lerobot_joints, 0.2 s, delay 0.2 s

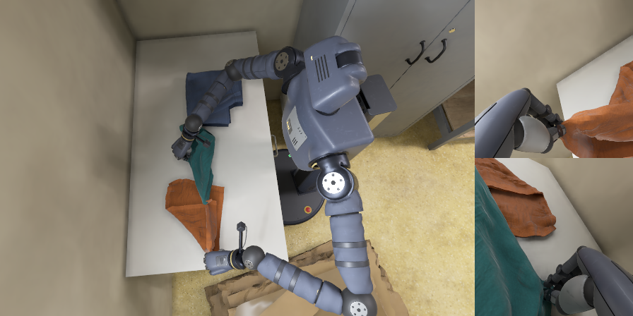R joints 36 38 -55 95 40 -54 18, 555 -138 817, 1 1 -100, 86 51 1, 0, tips 15 36 125, 22 51 126, 3 48 125, -13 47 122, -28 49 109. L joints 58 82 -78 122 32 -38 63, 509 333 961, 23 -7 -97, -97 7 -24, 0, tips 23 -44 123, 23 -56 127, 6 -42 121, -12 -47 122, -28 -49 109. Torso joints 736. Base. Camera 391 344 2025, -6 -33 -94, -97 24 -2
{"right_j1.pos": 36.5, "right_j2.pos": 37.6, "right_j3.pos": -55.1, "right_j4.pos": 95.3, "right_j5.pos": 39.6, "right_j6.pos": -53.7, "right_j7.pos": 17.8, "right_grip.pos": 0, "right_thumb_x.pos": 15.0, "right_thumb_y.pos": 36.4, "right_thumb_z.pos": 124.6, "right_index_x.pos": 22.1, "right_index_y.pos": 50.6, "right_index_z.pos": 125.7, "right_middle_x.pos": 3.4, "right_middle_y.pos": 47.5, "right_middle_z.pos": 124.7, "right_ring_x.pos": -12.6, "right_ring_y.pos": 46.9, "right_ring_z.pos": 121.8, "right_little_x.pos": -27.6, "right_little_y.pos": 48.8, "right_little_z.pos": 109.2, "left_j1.pos": 57.7, "left_j2.pos": 82.5, "left_j3.pos": -77.6, "left_j4.pos": 121.9, "left_j5.pos": 32.4, "left_j6.pos": -38.4, "left_j7.pos": 63.0, "left_grip.pos": 0, "left_thumb_x.pos": 22.9, "left_thumb_y.pos": -43.9, "left_thumb_z.pos": 122.9, "left_index_x.pos": 22.5, "left_index_y.pos": -56.3, "left_index_z.pos": 127.3, "left_middle_x.pos": 5.6, "left_middle_y.pos": -42.4, "left_middle_z.pos": 120.8, "left_ring_x.pos": -12.1, "left_ring_y.pos": -47.4, "left_ring_z.pos": 121.8, "left_little_x.pos": -28.0, "left_little_y.pos": -49.2, "left_little_z.pos": 109.1, "t1.pos": 736.2, "forward.pos": 0.0, "left.pos": 0.0, "turn_left.pos": 0.0}

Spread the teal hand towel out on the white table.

{"right_j1.pos": 37.2, "right_j2.pos": 37.8, "right_j3.pos": -54.9, "right_j4.pos": 96.1, "right_j5.pos": 40.3, "right_j6.pos": -55.1, "right_j7.pos": 17.8, "right_grip.pos": 0, "right_thumb_x.pos": 21.0, "right_thumb_y.pos": 80.5, "right_thumb_z.pos": 98.8, "right_index_x.pos": 18.2, "right_index_y.pos": 24.2, "right_index_z.pos": 112.3, "right_middle_x.pos": 5.4, "right_middle_y.pos": 36.2, "right_middle_z.pos": 118.4, "right_ring_x.pos": -12.6, "right_ring_y.pos": 47.6, "right_ring_z.pos": 121.8, "right_little_x.pos": -27.6, "right_little_y.pos": 49.5, "right_little_z.pos": 109.2, "left_j1.pos": 57.7, "left_j2.pos": 82.5, "left_j3.pos": -77.6, "left_j4.pos": 121.9, "left_j5.pos": 32.5, "left_j6.pos": -38.4, "left_j7.pos": 63.0, "left_grip.pos": 0, "left_thumb_x.pos": 22.2, "left_thumb_y.pos": -80.2, "left_thumb_z.pos": 99.6, "left_index_x.pos": 18.2, "left_index_y.pos": -24.5, "left_index_z.pos": 111.7, "left_middle_x.pos": 4.7, "left_middle_y.pos": -39.0, "left_middle_z.pos": 118.6, "left_ring_x.pos": -12.1, "left_ring_y.pos": -47.3, "left_ring_z.pos": 121.8, "left_little_x.pos": -27.7, "left_little_y.pos": -49.9, "left_little_z.pos": 109.1, "t1.pos": 736.1, "forward.pos": 0.0, "left.pos": 0.0, "turn_left.pos": 0.0}
